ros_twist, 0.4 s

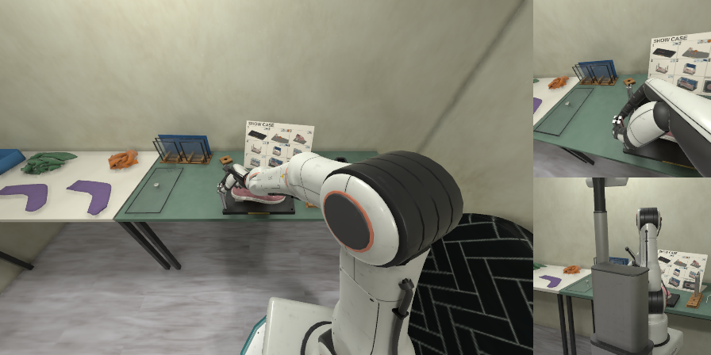R 542 459 188, -9 70 -71, 99 11 -1, 6, tips 22 46 176, 23 82 178, 10 64 89, -14 61 79, -31 59 72. Base. Camera 23 171 763, 72 12 -68, 16 -99 0

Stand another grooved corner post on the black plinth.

twist: {linear: {x: 0.005, y: 0.002, z: -0.017}, angular: {x: 0.00, y: 0.00, z: 0.00}}
gripper: {position: 0.000}
thumb: {thumb_x: 0.000, thumb_y: 0.000, thumb_z: 0.000}
index: {index_x: 0.000, index_y: 0.000, index_z: 0.000}
middle: {middle_x: 0.000, middle_y: 0.000, middle_z: 0.000}
ring: {ring_x: 0.000, ring_y: 0.000, ring_z: 0.000}
little: {little_x: 0.000, little_y: 0.000, little_z: 0.000}
cmd_vel: {linear: {x: 0.000, y: 0.000}, angular: {z: 0.000}}
